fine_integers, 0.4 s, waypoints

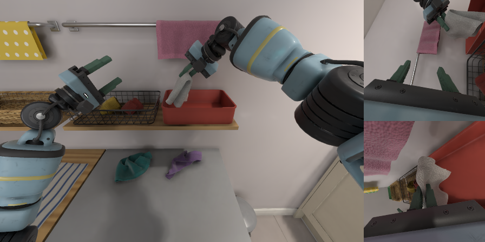R 708 -9 491, 45 63 -64, 1 -71 -70, 10. L 602 216 527, 69 -61 38, 48 -1 -88, 69. Base. Head 0 30. Camera 147 0 612, 87 0 -50, 0 -100 0
70777,-865,49051,-23119,2126,-5556,997,60171,21580,52686,-3616,13246,-17121,6873,0,0,0,-4,5251

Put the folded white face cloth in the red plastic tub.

71287,-1044,43959,-23894,1933,-5722,566,60190,21573,52677,-3626,13258,-17123,6873,-7,-9,0,-4,5264
